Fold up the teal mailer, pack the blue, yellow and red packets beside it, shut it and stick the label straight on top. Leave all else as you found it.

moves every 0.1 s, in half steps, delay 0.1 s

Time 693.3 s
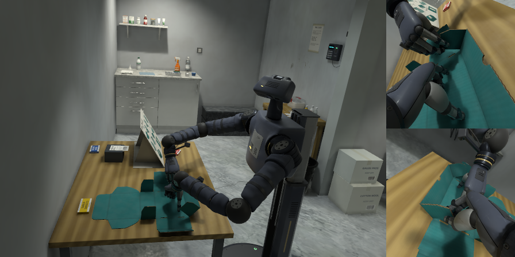C520 R492702595518598503517500401000t518542624i524554626m504555626r487548621l472550610e523656681 L493712565499600501534501406070t515512622i515398625m506457575r490460566l479461560e553662485

Rt501527486i497482491m501486492
Lt500495501
hold
Ri493481491
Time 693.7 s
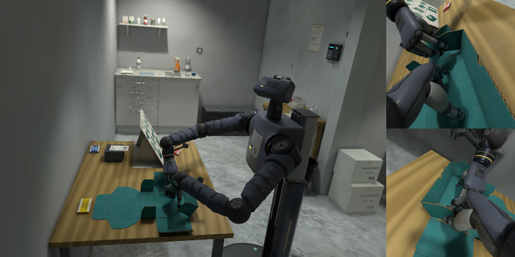C520 R491703595518598503517500401000t518541624i527552625m503554626r487548621l472550610e522656679 L492712565499600501534501406070t515512622i515398625m506457575r490460566l479461560e553663485

hold
hold
Ri498483492m503486492
hold
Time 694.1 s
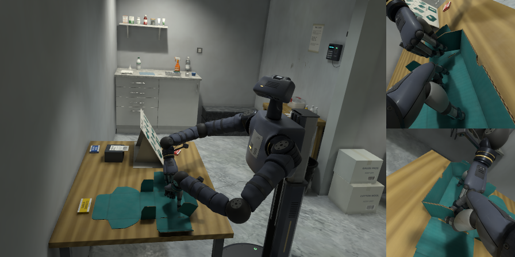C520 R491703595518598503517500401000t516542624i520553625m502555626r487548621l472550610e522656679 L492712565499600501534501406069t515512623i515399625m506457575r490460566l479461560e553662485

hold
Ri501484493m498490495
hold
hold
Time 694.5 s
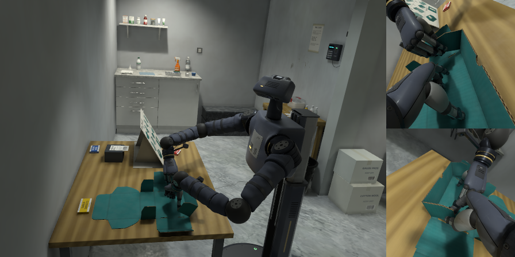C520 R491703595517598503517500401000t516542624i522553625m507555626r487548621l472550610e522656679 L492712565499600501534501406069t515512623i515399625m506457575r490460566l479461560e553662485

Rt501527487i495482491m499488494
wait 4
Rt500517493i496488495m499493497
Rt500503499i499498499m500499499
Rt500499500i501501500m500501500r500501500l500501500
Rt500498500i501502500m501503500r500503500l500503500
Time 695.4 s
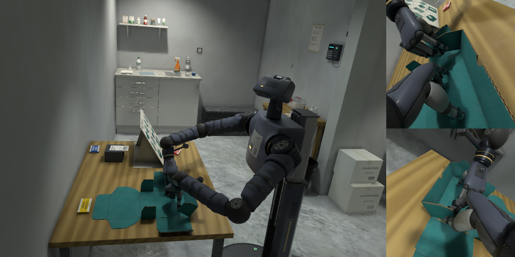C520 R491703595517598503517500401000t517541624i524554626m505555626r487548621l472550610e522656679 L492712565499600501534501406069t515512623i515399625m506457575r490460566l479461560e553662485

Rt500497500i501503500m501504500r500505500l500504500
Rt499494500i500506500m500506500r500508500l500507500
Rt499491500i499509500m499507500r500513500l500512500
Rt498492500m498505500r500512500
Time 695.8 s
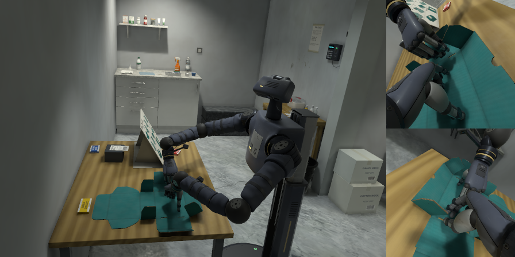C520 R490704596517598503517500401008t517536624i525558625m506560626r487554621l472556610e522656679 L492712565499600501534501406069t515512623i516399625m506457575r490460566l479461560e553662485

Ri498504500
Ri497501500l500505500
hold
hold
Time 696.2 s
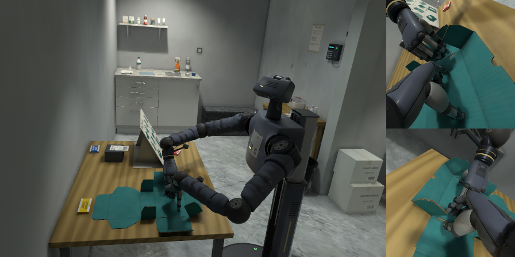C520 R490704596517598503517501401019t515530624i522564625m504564626r487565621l472566610e522656679 L492712565499600501534501406069t515512623i516399625m506457575r490460566l479461560e553662485

R483500498
R446496494e480486469
R416494492e467480446
R405494490
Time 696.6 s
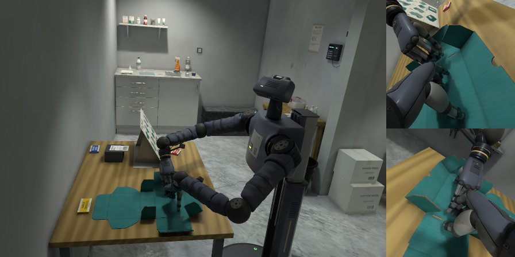C520 R483703595517598503517500401019t515530624i521564625m504564626r487565621l472567610e521655677 L492712565499600501534501406069t515511623i515399625m506457575r490460566l479461560e553662485

R407494491
R408492490
R415494489 Li500510502
R432498491
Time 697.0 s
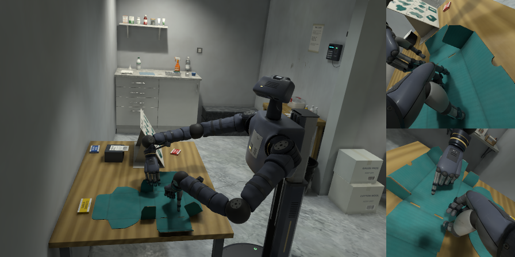C520 R464701593518598503517500401019t515530624i521564625m504564626r487565621l472567610e514651660 L492712565499600501534501406068t515511623i516399625m506457575r490460566l479461560e553663485

R445502493
R460502494
R480502496
hold
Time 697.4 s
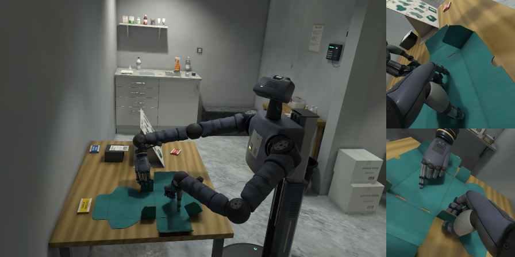C520 R455701591518598503517500401019t515530624i521564625m504564626r487565621l472567610e510644642 L492712565499600501534501406068t515511623i515399625m506457575r490460566l479461560e553663485

hold
R497502501
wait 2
R498504499
hold
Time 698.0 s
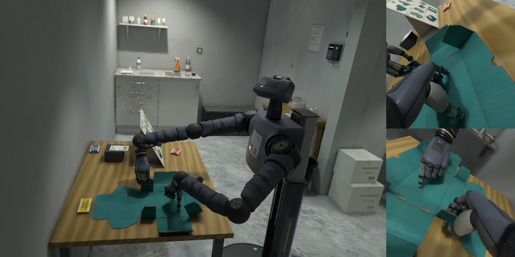C520 R454701591517598503517500401019t515530624i521564625m504564626r487565621l472567610e510643640 L492712565499600501534501406068t515511623i515400625m506457575r490460566l479461560e553663485

hold
R496502498
hold
hold
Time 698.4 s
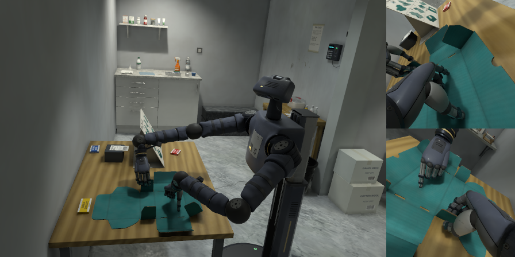C520 R454701591517598503517500401019t515530624i521564625m504564626r487565621l472567610e510644640 L492712565499600501534501406068t515511623i515400625m506457575r490460566l479461560e553663485

hold
Rt500502500i500497500m500497500r500499501l500496500
Rt500505500i500495500m500494500r500496501l500494500
Ri500495500l500494500
Rt500504500i500495500m500494499r500494500l501493499
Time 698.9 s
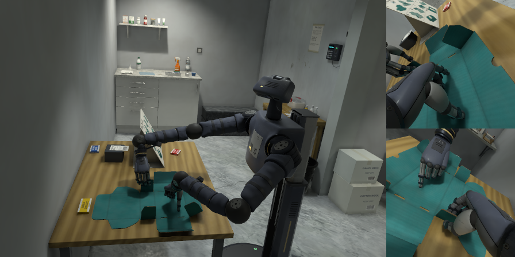C520 R454701591517598503517500401013t515532624i521561626m504560626r487563622l472563610e510643639 L492712565499600501534501406068t515511623i515400625m506457575r490460566l479461560e553663485

Rt500504500i500495500m500494499r500494500l501493499
Ri500494500m500495500r500494500l500494500
Rt500504500i500494500m500495500r500494500l500495500
Rt500504500i500495500m500496500r500494499
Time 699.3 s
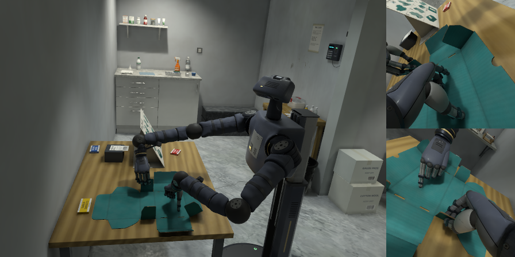C520 R454701591517598503517500401003t515536624i521555626m504554625r487556622l472555609e510643639 L492712565499600501534501406068t515511623i515400625m506457575r490460566l479461560e553663485

Rt500503499i500498499m500499499r500493499l500496500
Rt501514495i499493497m500497498
Rt503525489i499489494m500495496r501496499
Rt503528487i499488494m500494497r501495498
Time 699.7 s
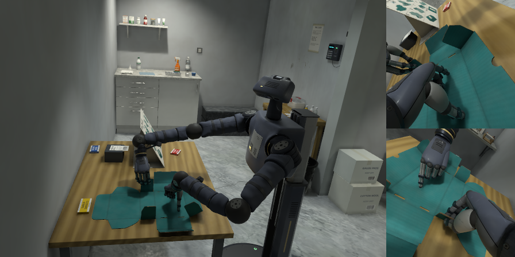C520 R454701591517598503517500401000t515537624i521551625m504552625r486552623l472551609e510643639 L492712565499600501534501406068t515511623i515400625m506457575r490460566l479461560e553663485

Rt503528487i499487494m500493497l501499500
Rr501494497l500498500
Lt500497500
R501500503499500506500l500499500
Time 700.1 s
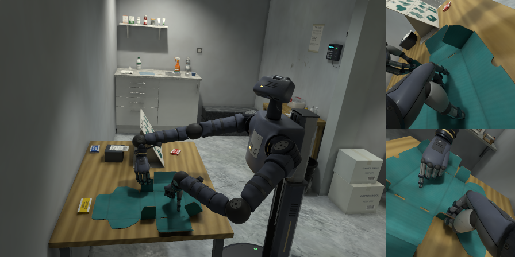C520 R454701591517599503517500402000t515539624i520551625m503552625r486552622l472549609e510643639 L492712565499600501534501406068t515511623i515400625m506457575r490460566l479461560e553663485

R507498504498500512500 Li501509502
R512496504497500519500
R514496503496502520500e512518584
R521496502495502527500e517516591
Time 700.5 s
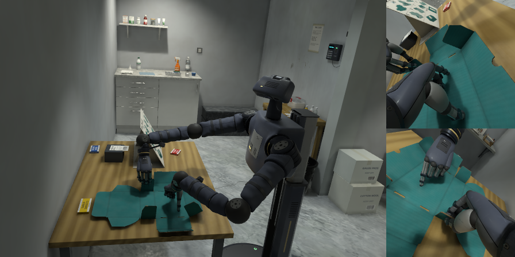C520 R456701591506600502518500402000t515539624i520551625m503552625r487552622l472549609e511647651 L492712565499600501534501406068t515511622i516400625m506457575r490460566l479461560e553662485

R526494502494500533500
R529496504494500537500
R532498504492500536500 Li499509502
R536500501493500530500
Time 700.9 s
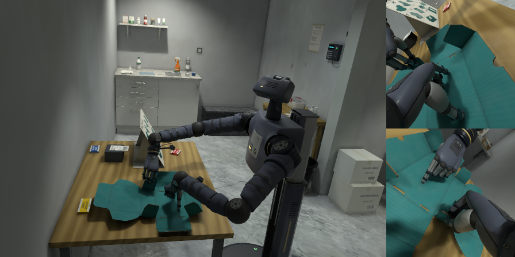C520 R460700592482598498517501401000t514539624i520551625m503552625r487551622l472549609e516651669 L492712566500600501533502406068t515511622i517400625m506457575r490460566l479461560e553663485

R538504500495500522500
R543510496 Li498508501
R548518491501500498500 Li497508501
R548528487501500489500
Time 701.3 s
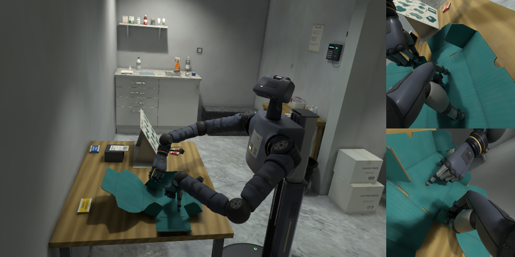C520 R467699592468595495517500401000t513539623i520552625m503552625r487551622l472549609e521653680 L493712566500600502533502406067t515511622i517401626m506457575r490460566l479461560e553663485

R544536485502500488500 Li497508501
R535548485502500488500t506525489i500484493 Li497508501
R527552487503498490500i500482492r501498499l501499499 L499514493
R516542491502498492500t504522490i499480491r501499500 L504484488
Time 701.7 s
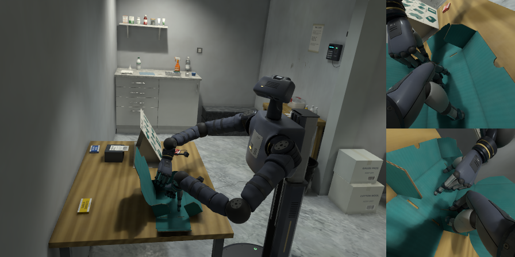C520 R475705590474596496516500401000t517541623i522556626m504550624r488547620l472549609e523655681 L493712566500600501533502406067t514511622i515401625m506457575r490460566l479461560e553663485

L511450483
Rt499522490i499478490m501497499l498501501 L520426472498500504500t501501501i500499500
L528424460495504509500t500503500i501489498
Rl496501501 L530430457496508516500t500503500i501487498
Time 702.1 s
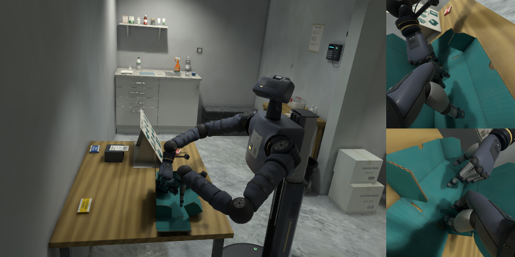C520 R476707589476597496517500401000t518542623i519555626m504549624r488547620l475548609e523657680 L496701561498600500533500406063t515509623i514406626m506457575r490460566l479461560e555659480

L534436457493514521500t500502500
L536436458493516526500i501496499
L534440462493516526500
L520464475494510515500
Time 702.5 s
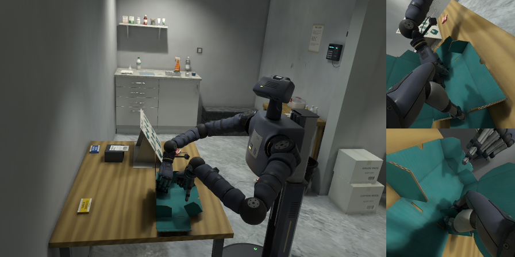C520 R476707589476597496517500401000t518541623i520555626m505549624r488547620l475548609e523657680 L503687552480598496524501403071t515512623i515396624m506457575r490460566l479461560e563651470

Rt498522490m500498499l495500500
hold
hold
Rt497522490l494501500
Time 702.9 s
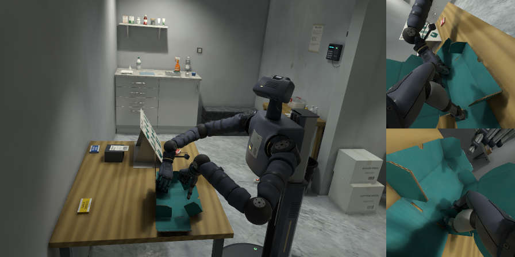C520 R476707589476597496517500401000t518541623i520555626m504549624r488547620l475548609e523657680 L505684550476597495521500402071t515512623i515394624m506457575r490460566l479461560e566649466

Lt500503499i501496498m500499504r500500501
Lt499511495i502487494m499490522r500498514l501501506
Lt499518489i504481488m498455539r497475542l499494528
Rm500498499l493501501 Lt503520486i505479486m498423531r496434545l494460544
L498500499t502515488i504486489m499424511r495415524l487423525
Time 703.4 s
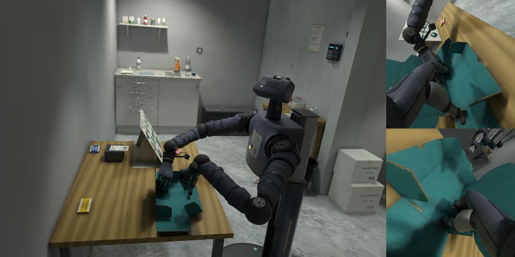C520 R476707589475597496517500401000t518541623i520555626m504549624r488547620l475548608e523657680 L505684550476597495521500402092t514522619i517385620m505446598r490458583l480462569e566649467

Li502492492r500432498l489423499
Lt497503496r502467489l498453483
Rt496521490l493500500 Lm500495497r502489494l502485488
L497502496501500498500t499496503i500506505m500504504r501503503l505505504
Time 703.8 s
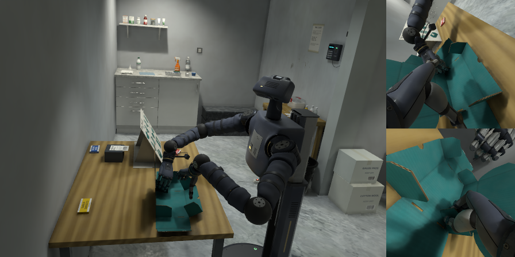C520 R476707589475597496517500401000t517541623i520555626m504549624r488547620l474549609e523657680 L505684550476597495521500402096t516536607i521371608m504371609r487373607l467382591e566649467

L501504480504504484500t501489509i500512510m500512510r500511509l503508508
L505508462505506469500t501489509i500512510m500512510r500512510
L507508454506508463500t500489508i500513509m500513509r500511509l501510508
L507512456507508465500t500493504i500513508m500513507r500512508l501510507
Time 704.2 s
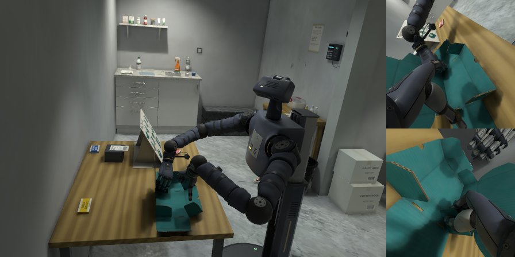C520 R476707589475597496517500401000t517541623i520555626m504549624r488547620l474550609e523657680 L506684546487599497518500402096t515528614i521380615m504380617r487379613l471387596e567648466

L504522471505506473500t500495503i500513507m500513506r500513506l501510506e497498501
L502534483501504485500t500496502i500513505m500512504r500514504l500510506
Rt495521491i499478490m500499500l493500500 L499542493501502494500t500495503i500512503m500511502r500512501
L499546497t500492504m500512500r500512500l500504502
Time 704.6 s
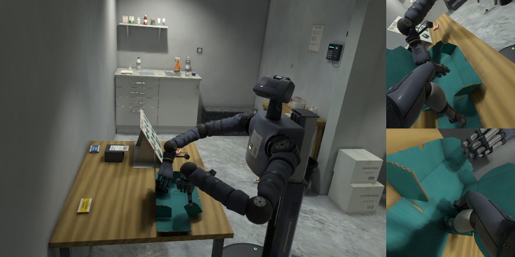C520 R476707589475597496517500401000t517541623i520555626m504549624r488547620l474550609e523657680 L508688540506600501514500401096t515520619i521395624m504395625r487395621l472399604e566648466

L498548499t500492504i500513500m500512500r500512500l500504502
Ri498482492 L497544501t500489504i500511500m500512500r500513500l500507503
L498528499t500489502i500511500m500512500r500513500l500507503
L498512499t500491501i500512500m500512500r500512500l501510502
